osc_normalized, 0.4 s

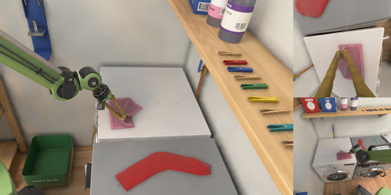R 612 -277 926, 39 -34 -86, -66 55 -52, 4. Camera 29 -779 1690, 64 42 -64, 61 -79 10

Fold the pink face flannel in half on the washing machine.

[-0.133, 0.103, -0.211, -0.142, -0.169, -0.025, 0.69]
